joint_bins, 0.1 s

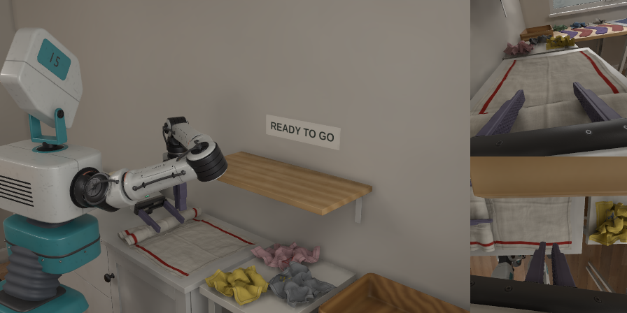R joints 145 66 -123 128 -63 93 79, 320 -280 239, 0 -1 -100, -39 -92 0, 13. L joints 57 21 -73 70 -49 56 -85, 463 -108 79, -21 -92 -33, -97 23 0, 100. Torso joints 301. Base. Camera -827 -1206 839, 81 51 -29, 53 -85 -1

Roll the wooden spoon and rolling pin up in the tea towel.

128 128 128 128 128 128 128 26 128 126 128 128 127 127 128 199 128 128 128 128
